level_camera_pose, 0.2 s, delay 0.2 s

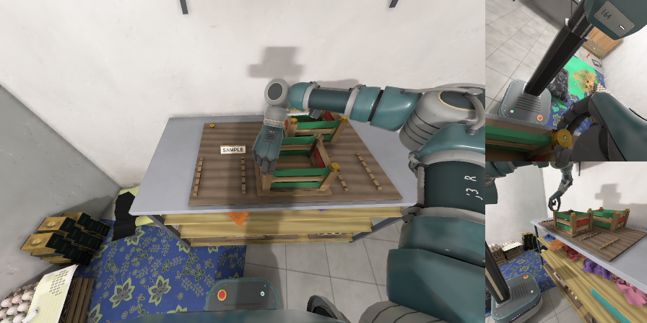R 81 427 323, 0 100 -1, -33 0 -94, 19, tips 14 30 124, 24 63 125, 6 65 125, -10 40 63, -21 40 57. Base. Camera 1390, -2 78 63, 100 2 0
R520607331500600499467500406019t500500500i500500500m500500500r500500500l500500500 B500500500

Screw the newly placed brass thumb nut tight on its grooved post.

R520606330499600500408499461004t502514496i499493498m500493497r500500496l500500497
